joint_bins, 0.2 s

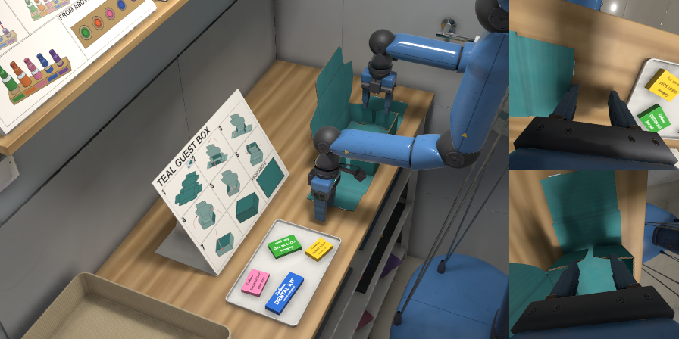R joints -8 -1 96 0 -95 -83, 429 -167 82, 1 0 -100, -100 -2 -1, 57. L joints 3 0 84 -5 -85 -1, 428 252 23, -1 9 -100, -2 100 9, 54. Torso joints 830. Base. Camera -47 1460 1309, 37 -66 -66, -89 -45 -6

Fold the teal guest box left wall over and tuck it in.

128 128 128 128 128 128 157 126 129 122 128 133 130 148 128 128 128 128
